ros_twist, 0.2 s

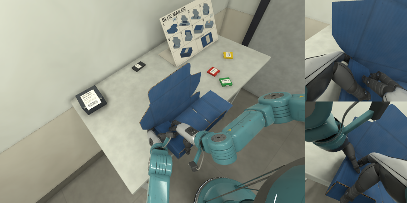R 450 69 66, 17 11 -98, 97 -20 15, 96, tips 15 -14 122, 21 105 125, 4 107 125. L 523 78 53, 8 -81 -59, -90 -31 31, 96, tips 14 8 123, 21 -106 124, 4 -106 125. Base. Camera 319 256 675, 48 -32 -82, -66 -75 -10

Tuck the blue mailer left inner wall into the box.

right_twist: {linear: {x: 0.001, y: 0.002, z: 0.001}, angular: {x: 0.00, y: -0.01, z: 0.00}}
right_gripper: {position: 0.090}
right_thumb: {thumb_x: 0.000, thumb_y: 0.000, thumb_z: 0.000}
right_index: {index_x: -0.001, index_y: 0.004, index_z: -0.006}
right_middle: {middle_x: 0.000, middle_y: 0.000, middle_z: 0.000}
left_twist: {linear: {x: 0.000, y: 0.000, z: 0.000}, angular: {x: 0.00, y: 0.00, z: 0.00}}
left_gripper: {position: 0.096}
left_thumb: {thumb_x: 0.000, thumb_y: 0.000, thumb_z: 0.000}
left_index: {index_x: 0.000, index_y: 0.000, index_z: 0.000}
left_middle: {middle_x: 0.000, middle_y: 0.000, middle_z: 0.000}
cmd_vel: {linear: {x: 0.000, y: 0.000}, angular: {z: 0.00}}
